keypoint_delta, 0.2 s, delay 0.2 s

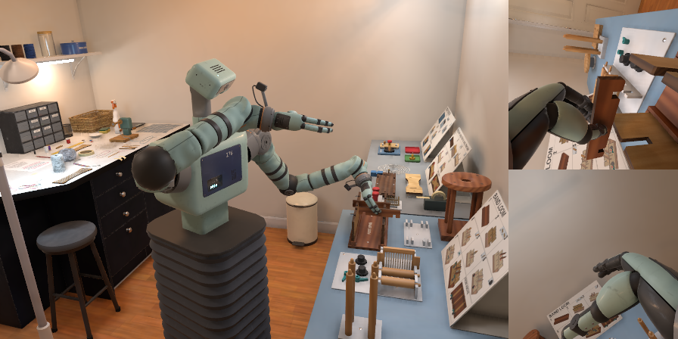R 148 235 1028, 82 22 53, 52 7 -85, 81, tips 13 -10 103, 18 89 104, 3 90 105. L 430 674 1393, 51 79 -33, 31 18 93, 4, tips 12 -31 104, 19 -47 106, 6 -47 105. Base. Camera 818, -2 33 94, 100 6 0

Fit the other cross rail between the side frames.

R500500501 L492506581497499496500500505t502480492i498510496m499511495 B500500500
